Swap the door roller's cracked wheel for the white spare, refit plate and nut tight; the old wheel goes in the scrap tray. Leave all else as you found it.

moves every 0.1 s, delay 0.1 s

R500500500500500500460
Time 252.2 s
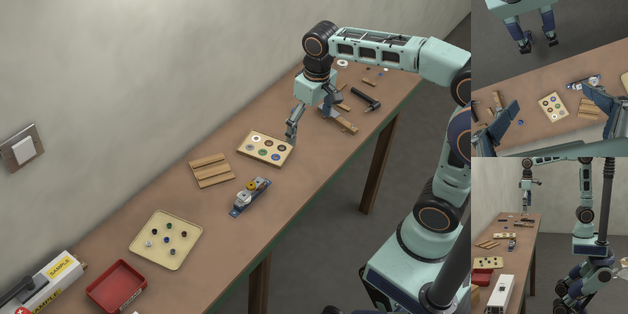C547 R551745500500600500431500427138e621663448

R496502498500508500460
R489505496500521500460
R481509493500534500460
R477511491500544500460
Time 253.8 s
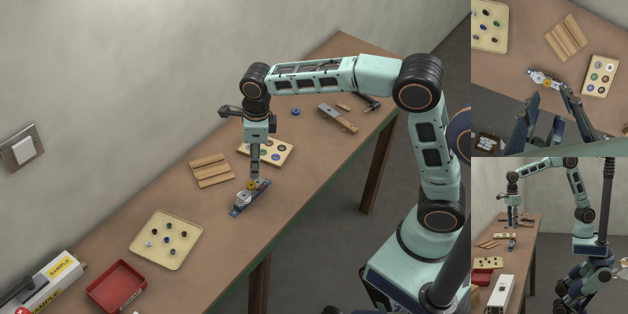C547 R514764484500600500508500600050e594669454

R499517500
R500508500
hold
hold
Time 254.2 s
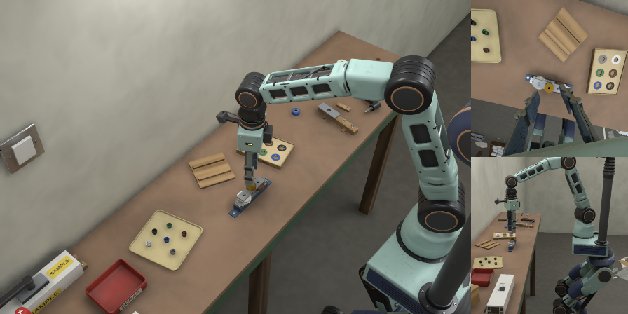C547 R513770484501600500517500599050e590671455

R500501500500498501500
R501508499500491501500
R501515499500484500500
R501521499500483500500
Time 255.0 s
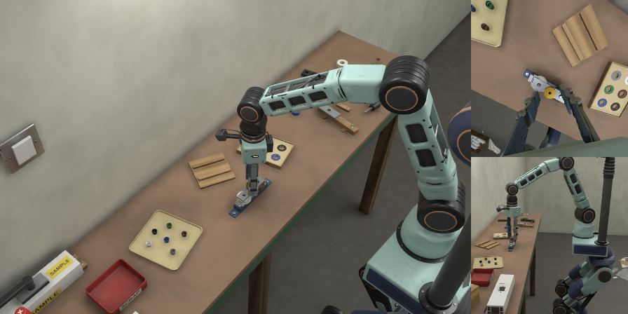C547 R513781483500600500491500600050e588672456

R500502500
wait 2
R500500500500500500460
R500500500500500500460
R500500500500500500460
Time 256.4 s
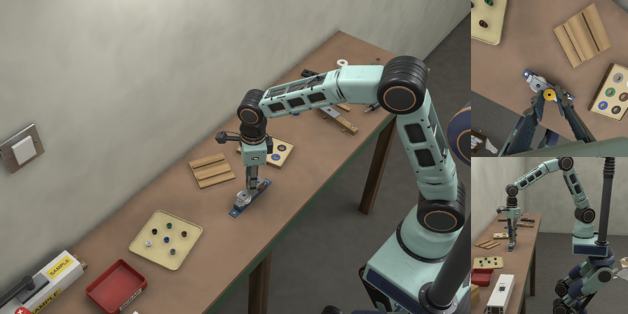C547 R513782483500600500483500599026e587672457

R500500499500444500500
R500500499501443500500
R500500499501443500500
R500500499500444500500
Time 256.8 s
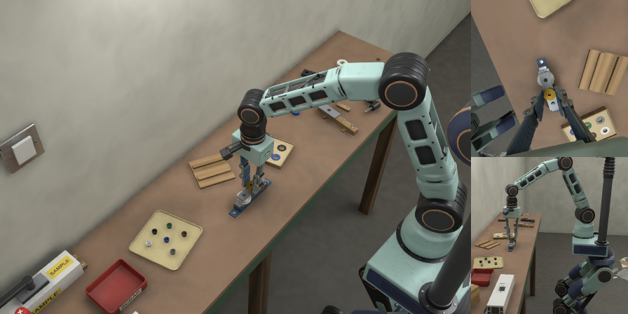C547 R513782483500600500418500557026e588672460

R500500499500444499500
R500500499500443499500
R501500499500444499500
R501500499500444499500
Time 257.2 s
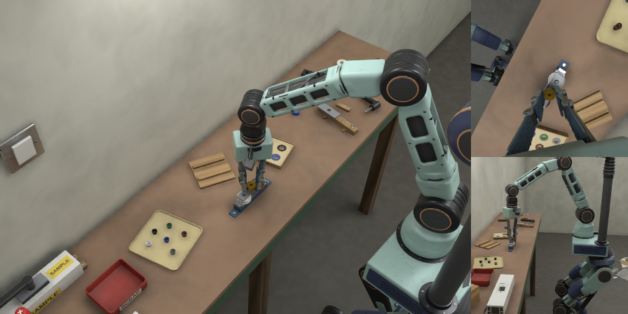C547 R513782483500600500403500475026e589672463

R501500499500443499500
R501500499500444499500
R501500499500445499500
R501500499500444499500
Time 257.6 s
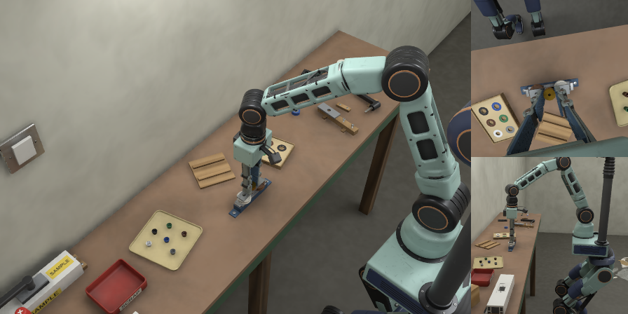C547 R513782483499600500445500416026e591673467

R501500499501444499500
R501500499501444499500e503504514
R501500499501443499500
R501501500500444499500
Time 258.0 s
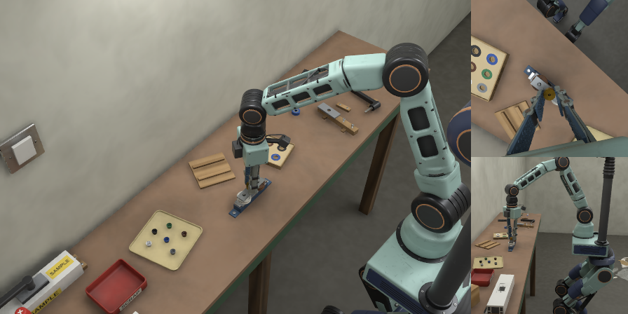C547 R513782483500600500536500407026e592674472

R501501500500444499500
R501501500500444499500
R501501500500444499500
R501501500500444499500
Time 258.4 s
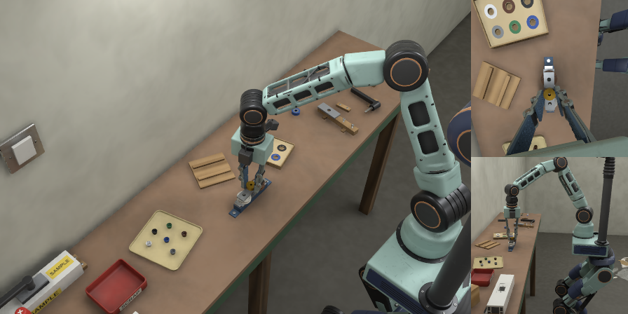C547 R513782483500600500594500466026e593676478

R501501500500444499500
R501501500500444499500
R501501500500444499500e503510521
R501501500500444499500
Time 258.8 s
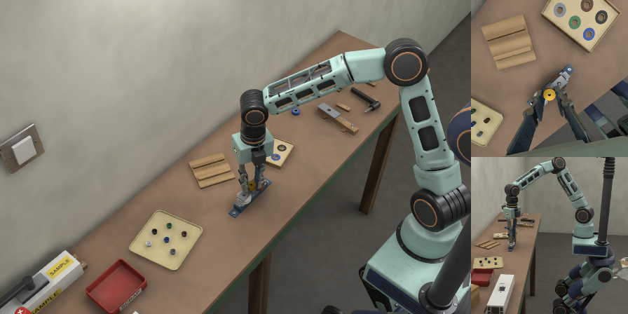C547 R513782483499600500588500548026e595678484

R501501500500445499500
R501502500500446499500
R501502499500450499500e500516523
R501502499500457498500e500527534
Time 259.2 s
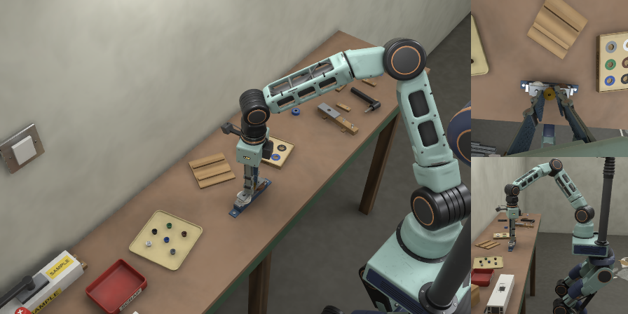C547 R513782483499600500524500597026e597683493

R501502499500475499500e500524528
hold
hold
R500502499499504500513
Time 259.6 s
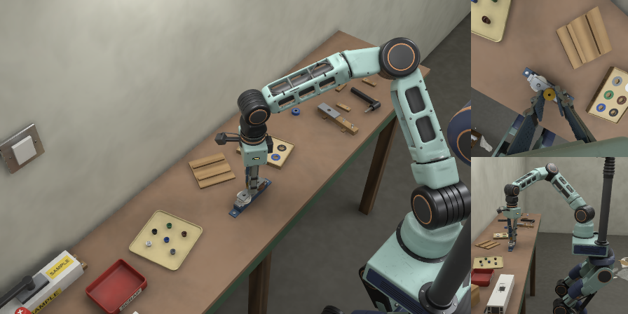C547 R513781484499600501483499599026e597690503

R501502499500511500500
R501502499500530500500
R500500500500549500500
R499500501500559500500
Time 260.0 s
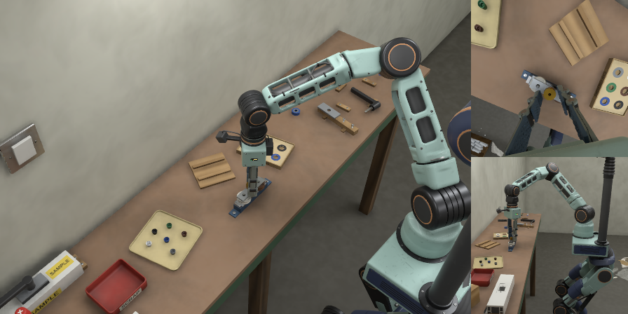C547 R513782483500600501504499600039e597688500

R501500500499569500500
R501500500499595500500
R501500500499621500500
R500500499500500500500e501503505
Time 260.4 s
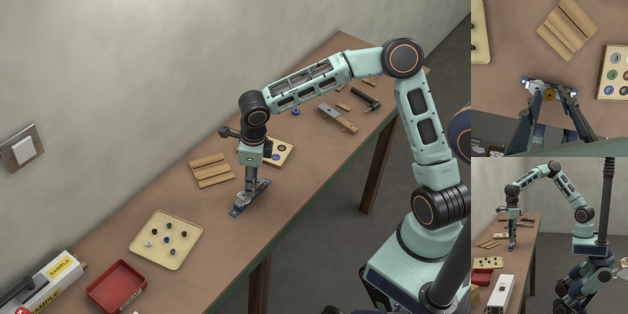C547 R513782483499600501518499598040e596684495

Re502509513
hold
hold
hold
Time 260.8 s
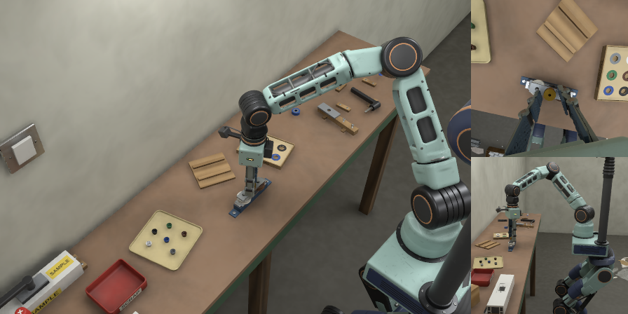C547 R513782483499600501508499600039e597688500

R500498501
R500496501
hold
hold
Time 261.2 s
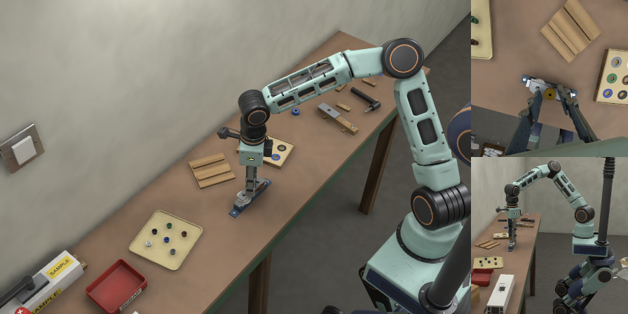C547 R513781483499600501513499599039e597685496

hold
R500500500500525500500
R500500500500549501500
R500499500500557501500
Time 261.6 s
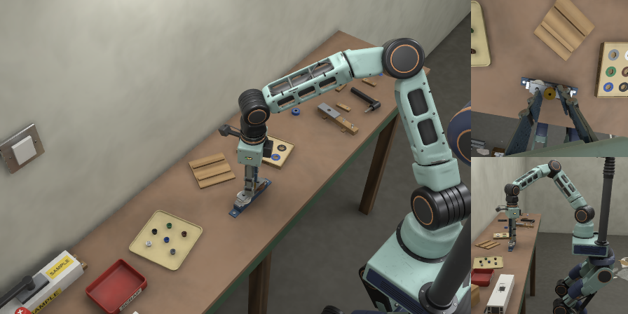C547 R513781483500600501531499595039e596684494

R500499500500557501500
R500500500500557501500
R500500500499557501500
R500499500499557501500
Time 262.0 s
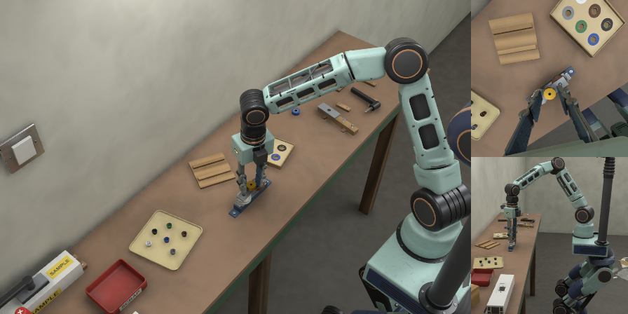C547 R513781483499600501592500538039e595678485

R500499500500557500500
R500500500500557500500
R500500500500558501500
R500500500500557501500
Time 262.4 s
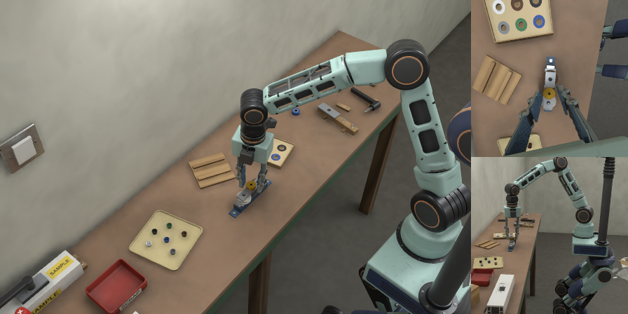C547 R513781483500600501589501454039e594675477

R500500500499557501500
R500500501499558500500
R501500500499557500500e497498492
R500500500500557500500
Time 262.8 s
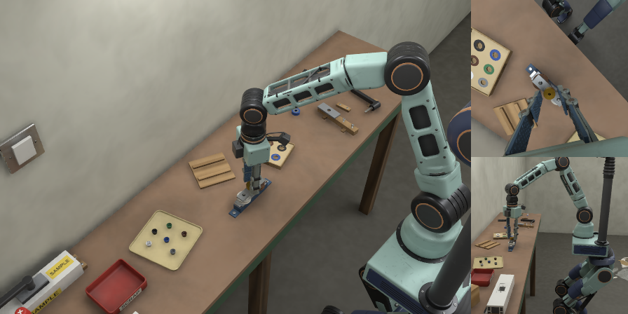C547 R513781483499600500522500403039e592674472

R500500500500557500500
R500499500500557501500
R500499500500557501500
R500500500500557500500
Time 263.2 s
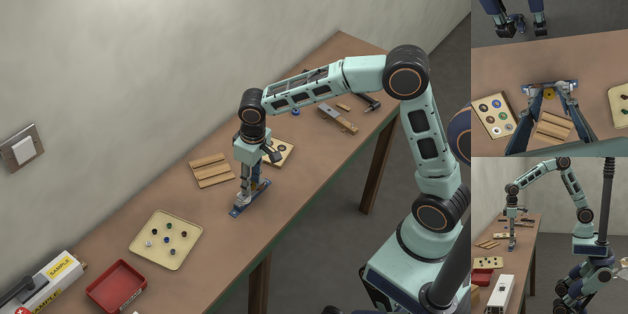C547 R513781483500600500440500420039e591673467

R499501500500557500500
R500500500500557501500
R501499500500558501500
R500500500500557501500
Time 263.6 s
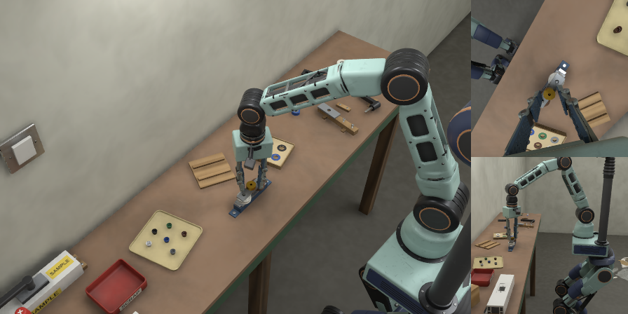C547 R513781483500600501401500483039e590672463

R500500500499557500500
R500500500499557500500
R500500500500557500500
R500500500500558500500e499500495
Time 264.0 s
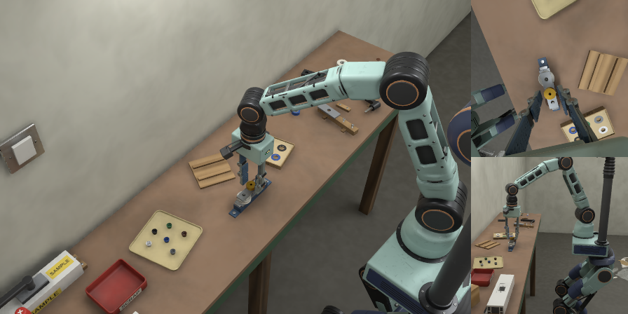C547 R513781483500600500431500572039e588672459

R500500500500555501500
R500500501500540500500
R500500499500524500500
R500500500500518500500
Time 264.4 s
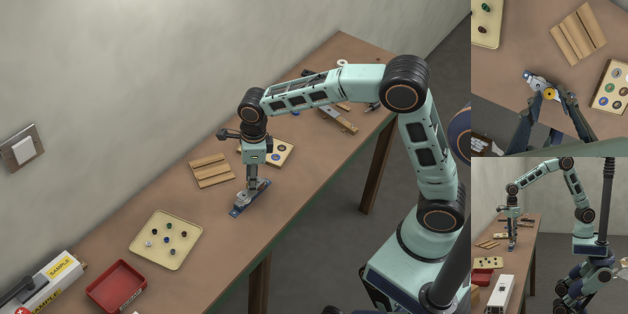C547 R513781483500600500500500600039e588672457

R500500500500517500500
R500501500500516500500e493501484
R500501500500516500500e487503470
R499499499500514500500e487504468
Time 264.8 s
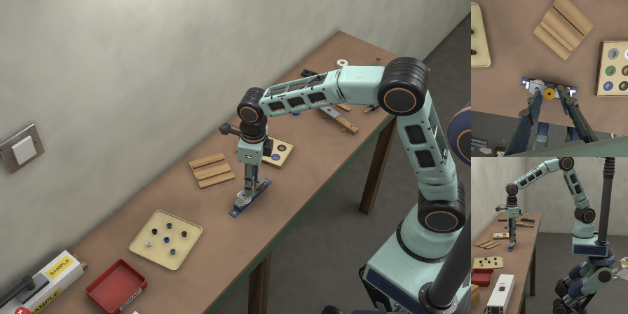C547 R513781484500600500526500597039e586672454

R499498500501508500500
hold
hold
hold
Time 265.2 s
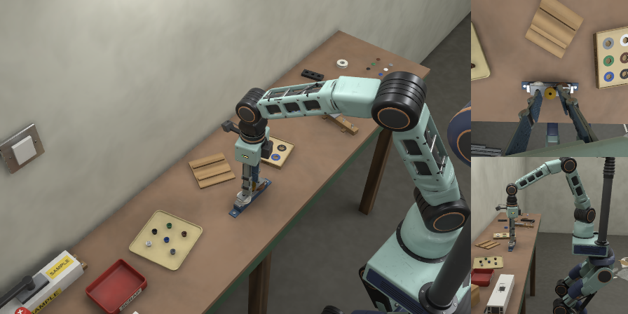C547 R513781483500600500539500592039e583673445

R501500500500500500461
hold
R500500501
hold
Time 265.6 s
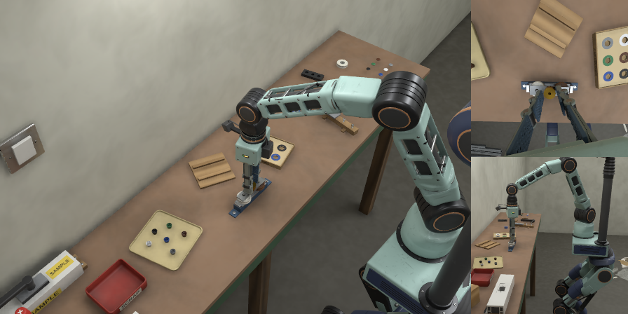C547 R513781483500600500539500592027e583673445

hold
hold
R499500500500493500500
R500500500500472500500
